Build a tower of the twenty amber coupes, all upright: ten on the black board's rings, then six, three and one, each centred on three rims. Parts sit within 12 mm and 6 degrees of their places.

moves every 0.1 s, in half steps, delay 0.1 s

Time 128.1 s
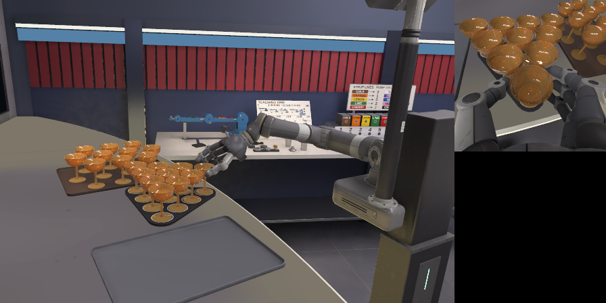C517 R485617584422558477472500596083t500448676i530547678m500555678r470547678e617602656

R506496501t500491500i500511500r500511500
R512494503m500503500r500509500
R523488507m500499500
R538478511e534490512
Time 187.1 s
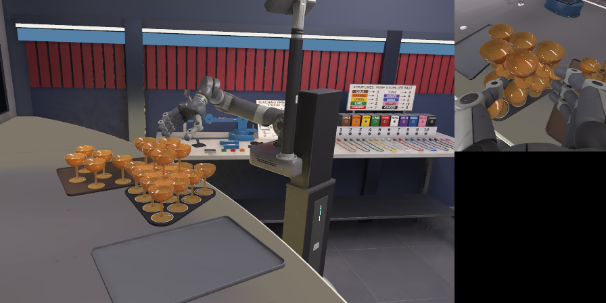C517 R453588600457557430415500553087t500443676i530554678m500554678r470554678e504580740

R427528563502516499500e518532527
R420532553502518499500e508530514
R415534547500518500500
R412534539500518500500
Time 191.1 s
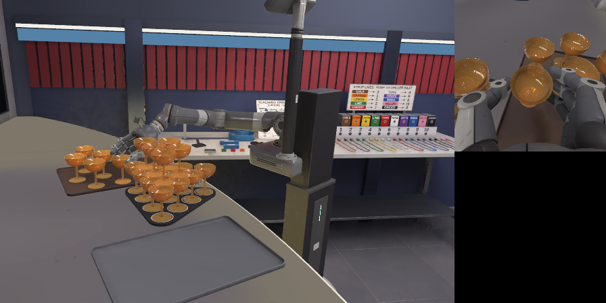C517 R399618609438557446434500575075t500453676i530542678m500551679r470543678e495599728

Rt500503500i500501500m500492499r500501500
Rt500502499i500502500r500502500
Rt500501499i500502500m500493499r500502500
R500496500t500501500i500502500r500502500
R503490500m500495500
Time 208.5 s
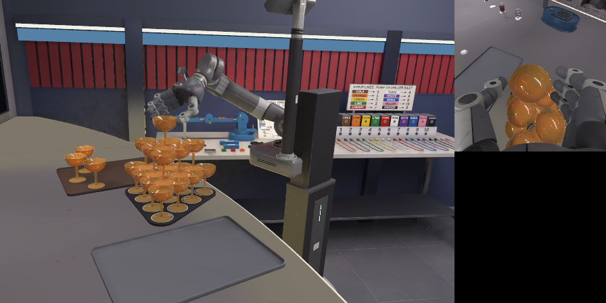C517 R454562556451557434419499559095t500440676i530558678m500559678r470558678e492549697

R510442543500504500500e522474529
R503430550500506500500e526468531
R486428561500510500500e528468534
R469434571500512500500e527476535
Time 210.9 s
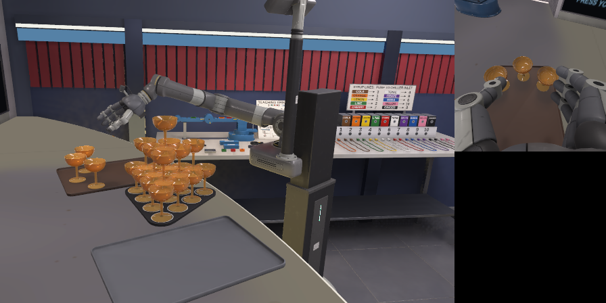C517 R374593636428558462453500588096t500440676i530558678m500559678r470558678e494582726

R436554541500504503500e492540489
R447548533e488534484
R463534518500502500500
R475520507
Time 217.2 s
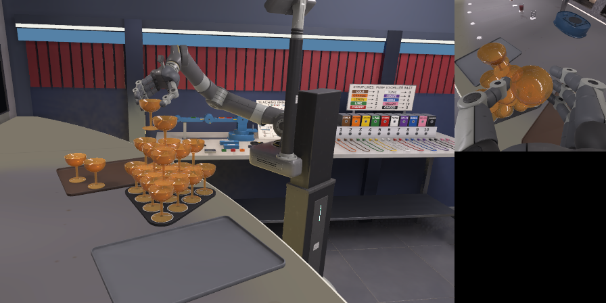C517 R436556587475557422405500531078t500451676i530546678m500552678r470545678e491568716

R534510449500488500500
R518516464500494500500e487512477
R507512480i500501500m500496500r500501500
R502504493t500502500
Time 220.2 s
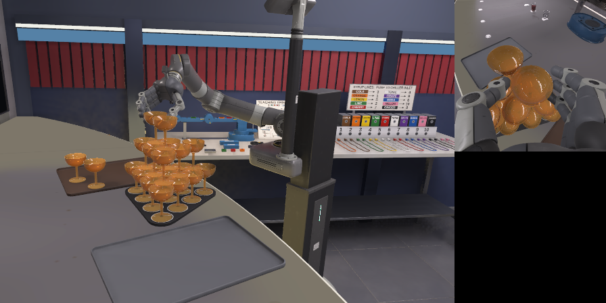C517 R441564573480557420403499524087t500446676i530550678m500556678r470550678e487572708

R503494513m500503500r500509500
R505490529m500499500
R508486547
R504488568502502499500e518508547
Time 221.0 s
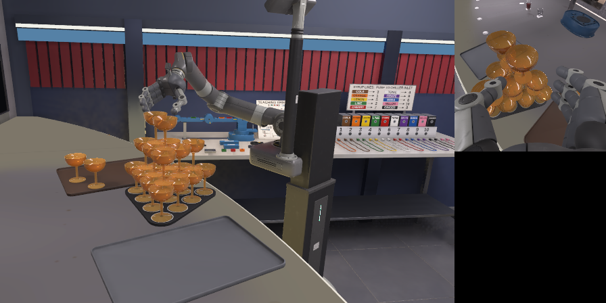C517 R437565598475557422405499530096t500440676i530558678m500559679r470558678e495577726

R428556545502516499500
R421562525502520499500
R419560516500526500500
R420560508500532500500e494516492
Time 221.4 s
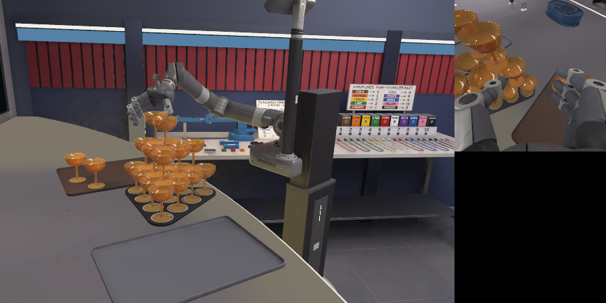C517 R420578605464557426410500544096t500440676i530558678m500559679r470558678e495584728

R423562501501534502500e490514487
R425560494501536502500e489504483
R430554493500538503500e487494477
R433552491500538503500e484494469
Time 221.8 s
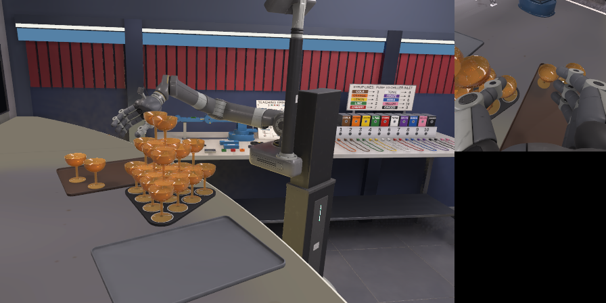C517 R403591605446558439425500566096t500440676i530559678m500559679r470558678e492585724

R435550487500538503500e480492460
R442548484498534501500e478500459
R449540483498528501500e479500456
R462532486501520502500e484502462
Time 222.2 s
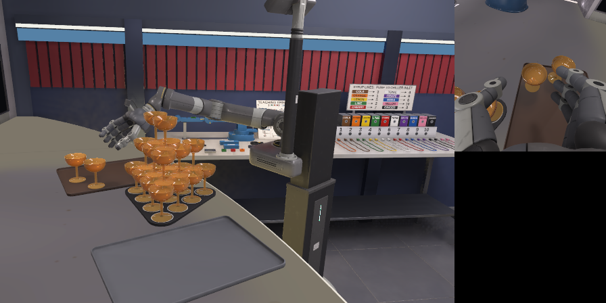C517 R389602602433557453443500582096t500440676i530559678m500559679r470558678e488585715

R476522488501512502500
R490508493
hold
R500500500500502500500
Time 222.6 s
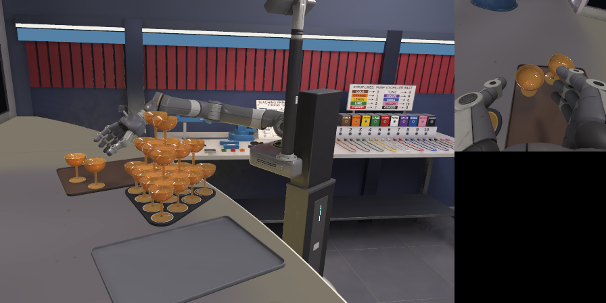C517 R386605601430557457448500585096t500440676i530559678m500559679r470558678e487586712

hold
R502500499
hold
hold
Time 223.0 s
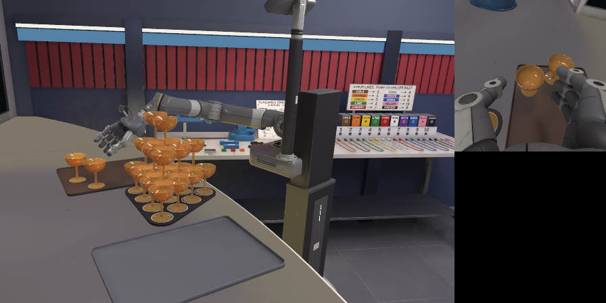C517 R386605601430558458448500586096t500440676i530559678m500559679r470558678e487585712

hold
R483522491
R467546480498500501500
R461556475e486540468
R466550478e489534468
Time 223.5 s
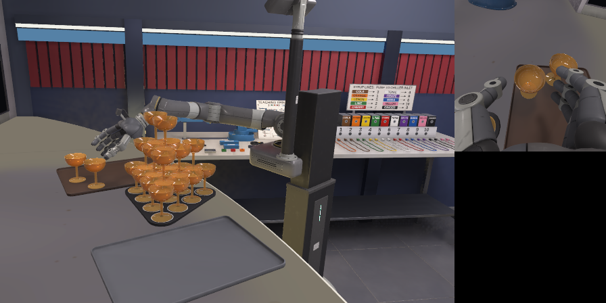C517 R381611598430557458448500585096t500440676i530559678m500559679r470558678e485590706

R477536487
R487520493
R493508498
hold
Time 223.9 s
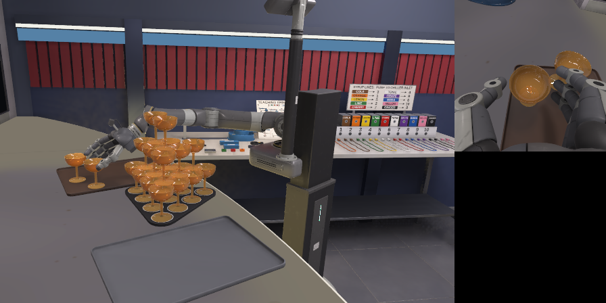C517 R376618595430557457448500586096t500440676i530559678m500559679r470558678e484593703

hold
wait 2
Rt500509500i500492500m500493500r500492500
Rt500511500i500488500m500489500r500489500
Rt500504500i500496500m500496500r500496500
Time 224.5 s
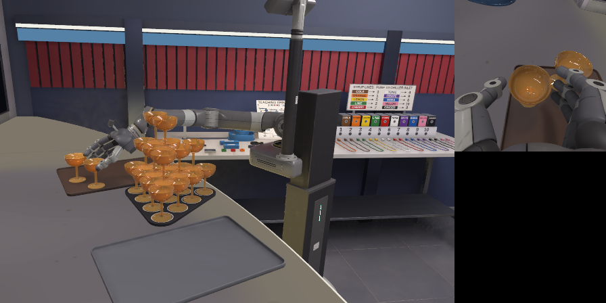C517 R376618595430557457448500586090t500443676i530555678m500556679r470555678e484593703

Rt500503500i500499500r500499500
Rt500507499i500498500m500498499r500497500
Rt500513498i500494499m500494499r500493499
Rm500493499
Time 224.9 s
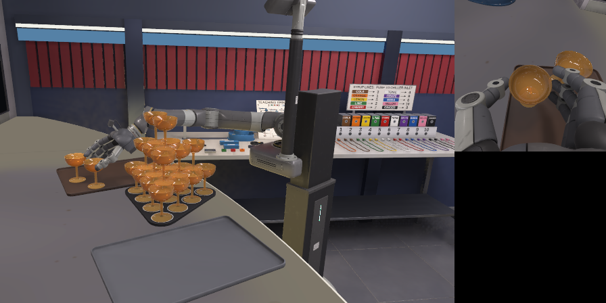C517 R376618595430557457448500586080t500449676i530550678m500552678r470550678e484593703

Rt500512499i500493500m500490500r500493500
Rt500510499i500495500r500495500
Rt500506500i500497500m500490500r500497500
Rt500503500i500501500m500490500r500501500
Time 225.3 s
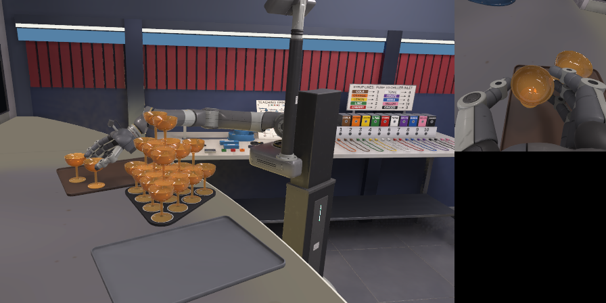C517 R376618595430557457448500586077t500453675i530543678m500554678r470542678e484593703

Rt500502500m500491499r500502500
Rt500502500i500502500
Rt500501500i500502501m500493500r500502501
R503496500i500502500
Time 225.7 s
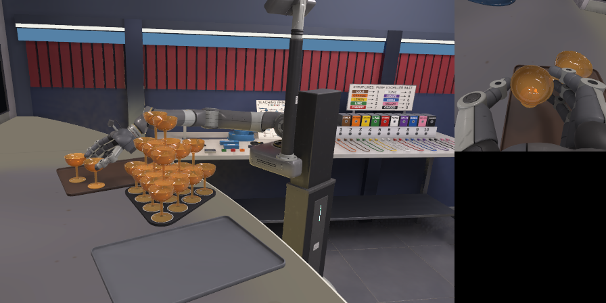C517 R376618595430557457448500586078t500451676i530544678m500552678r470544678e484593703

R503488500t500502500r500502500
R507476502502498499500
R514462505t500503500r500500499e502486506
R523446510t500505500i500499500m500493500r500499500
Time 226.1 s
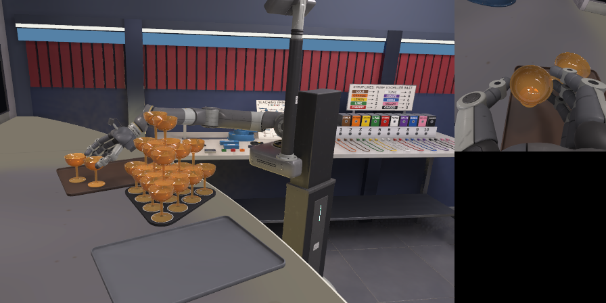C517 R377615596430557457448499585079t500450676i530546678m500552678r470546678e484591704

R533430513t500507499i500498500m500492499r500498500
R542416516e511452524
R549412515t500506499m500493499e515452529
R555412516499498498500t500504500i500501500e516446528
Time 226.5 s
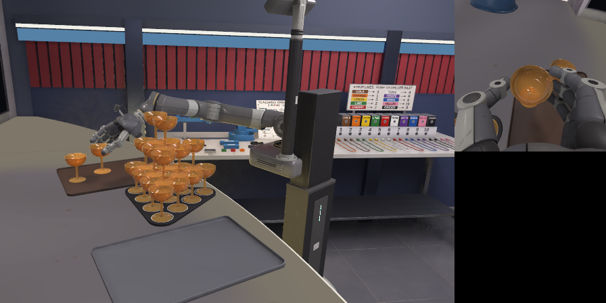C517 R385599598430557457448499585078t500451676i530544678m500552678r470544678e486581710

R558412514t500503500m500494500r500501500e518448527
R561414514t500502500e520444523
R564414511502498499500e523442523
R569418508t500502500i500501500m500495500r500501500e525442519
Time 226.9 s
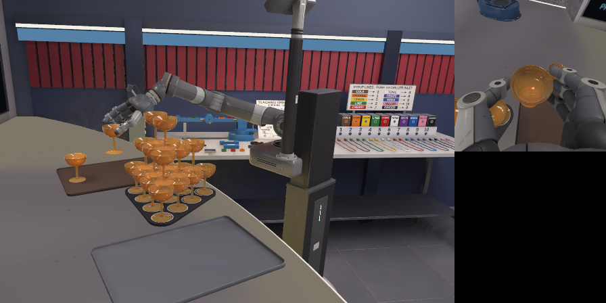C517 R398580602430557456447500585078t500451676i530545678m500552678r470545678e491569716

R572422505500498500500e526444518
R577428499500496500500t500503500m500494500e527446515
R582432495t500504500m500493500e528446514
R588440491500496497500t500505499i500499500r500499500e528448511
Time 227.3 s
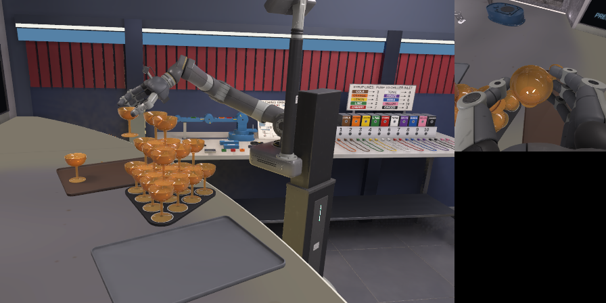C517 R415563602431557455445500584078t500450676i530546678m500552678r470545678e497557720

R593450484500494497500t500506499m500493500e529450508
R596462477e528452504
R598472470500496500500t500505500e524454499
R598482463500494500500t500503500m500494500e522458493
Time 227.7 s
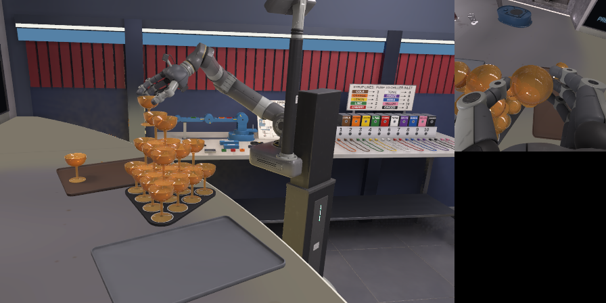C517 R436553598433557453443500582078t500451676i530545678m500552678r470544678e503546721

R597492459502494499500i500501500r500501500e520458487
R595500453502494499500t500502500e516460478
R592508445m500495500e511460472
R578518443499496498500t500503500m500494500
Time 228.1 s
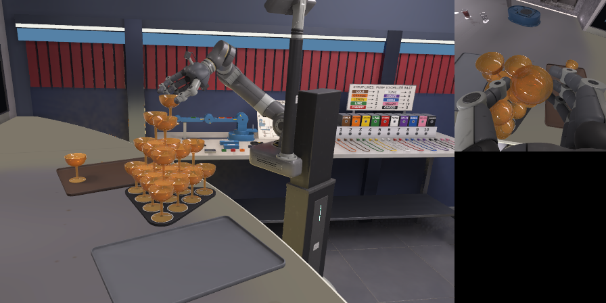C517 R457552589434557451440500580078t500450676i530545678m500552678r470545678e507537717

R557524446t500504499m500493499
R534524456500496500500t500506499i500499500r500499500
R516522468e488500474
R501516482m500494500
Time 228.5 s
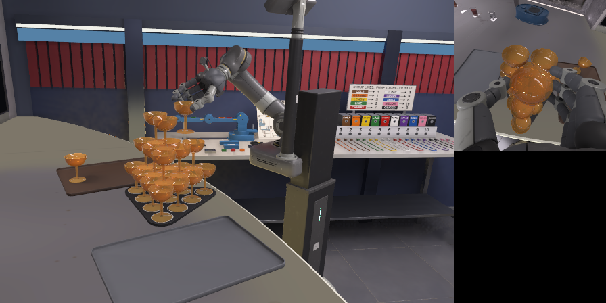C517 R468557578435557449438500579078t500450676i530545678m500552678r470545678e507533710

Rt500504500
Rt500503500m500494500r500501500
Ri500501500m500494500
Rt500502500m500495500
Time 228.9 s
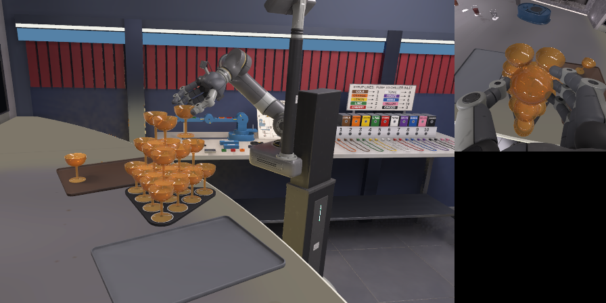C517 R468558576436557449438500578078t500450676i530545678m500552678r470545678e506533709

hold
Rt500504500m500494500
Rt500505500i500499500m500493500r500499500
R500500500t500506500
R494506495
R483516485t500505500
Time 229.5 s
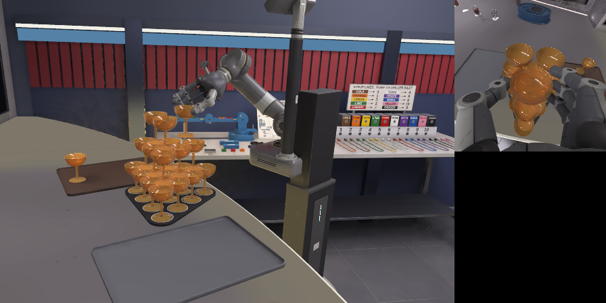C517 R468559576436557449438500578078t500451676i530545678m500552678r470545678e506533709

R481520482t500503499m500494499
R486520485i500501500r500501500
R494518492t500502500m500495500
R499514498
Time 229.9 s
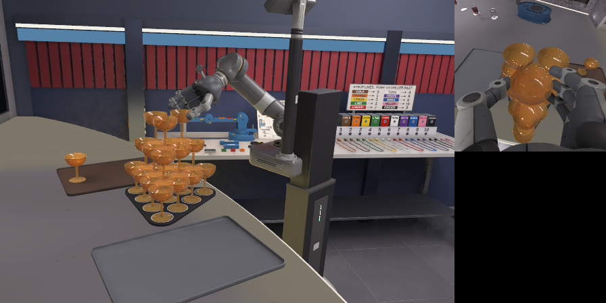C517 R464563572436557449438500578078t500450676i530545678m500552678r470545678e504534706

R500508500t500503500m500495500
Rt500505500i500499500m500493500r500499500
Rt500507499
R498502501m500493500
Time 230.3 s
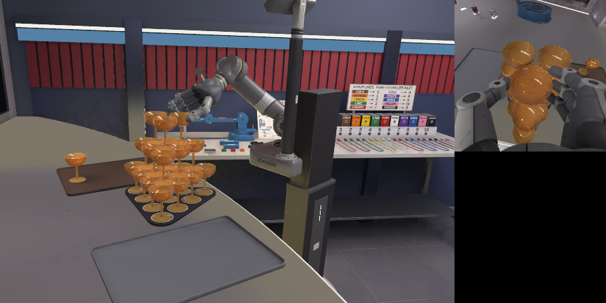C517 R464564572436557449438500578078t500451676i530545678m500552678r470544678e504535706

hold
Rt500505500m500494500
Rt500503500r500501500
Ri500501500m500494500
Rt500502500m500495500
Rt500501500m500497500
Rt500501500i500499500m500500501r500499500
R500500500t500499500i500501500m500502500r500501500
Rt500497500i500503500m500503500r500503500
Rt500496500i500505500m500504500r500505500
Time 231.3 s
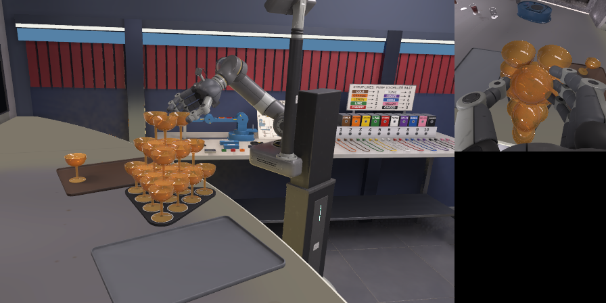C517 R464565572436557449438500578081t500449676i530546678m500554679r470545678e504535706

R500498500t500492500i500511500m500507500r500511500
R503496500t500491500i500511500m500507500r500511500
R508496504502500499500m500503499r500509500e500502503
R513488513m500499499
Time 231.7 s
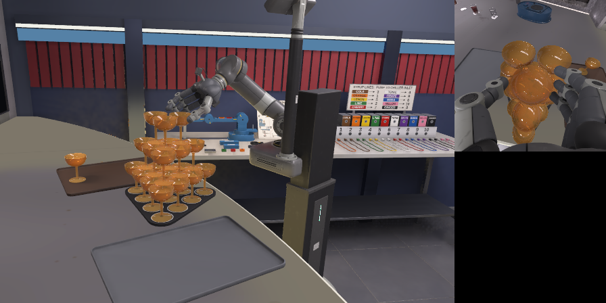C517 R464564573436558449438500578096t500441676i530557678m500560679r470557678e504535706

R517474522
R508458534m500499500
R491444544e514502535
R463446553e505516536
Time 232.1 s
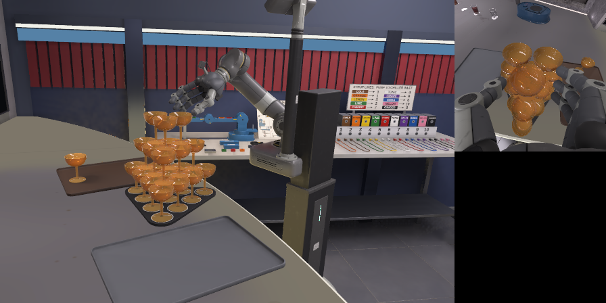C517 R466555580436558449438500578096t500440676i530558678m500559678r470558678e507534712

R437462556500502500500e497528535
R420478556e490538533
R412494557500504500500e486542528
R412506552500504500500e484544525
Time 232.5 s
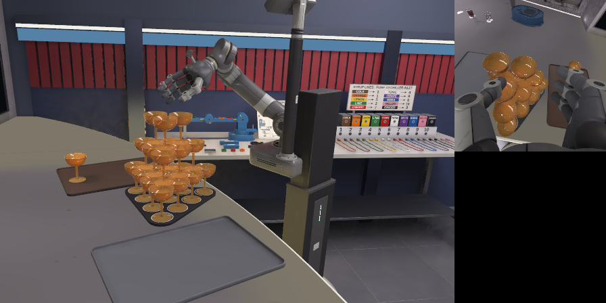C517 R449550592435558450439500579096t500439676i530558678m500559678r470558678e505542720

R412514549500504500500e483546521
R412522547500506500500e484544515
R410528544500508503500e484544512
R412534539500508503500e482542506
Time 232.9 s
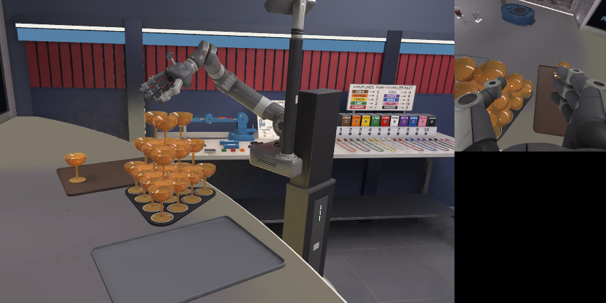C517 R429554603434558453442500581096t500439676i530558678m500559678r470558678e501552723

R413540534500508500500e481542502
R415544530500508500500e480542497
R415550527498510501500e478540491
R416552521498510501500e477538487
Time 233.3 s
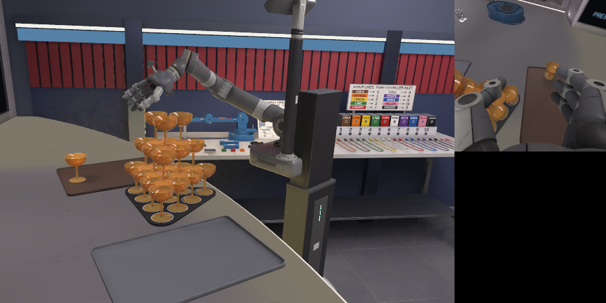C517 R410564610431558457447500585096t500439676i530558678m500559678r470558678e497561722

R418556517500510503500e478538484
R420562513500512503500e477540480
R422564509498512501500e476538475
R422564504498512501500e476534468
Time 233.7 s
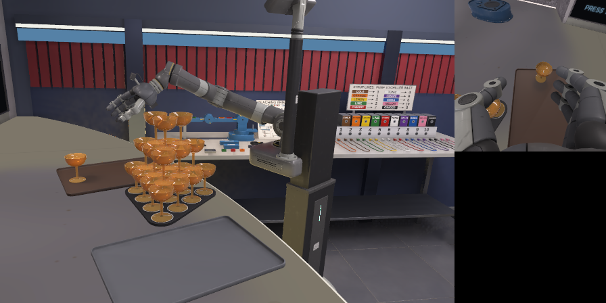C517 R391578613428558462454500589096t500439676i530558678m500559678r470558678e492570718

R424566503501512502500e477538467
R426568501500512503500e475536461
R426570499500514503500e477534457
R434566495498512501500e479534456
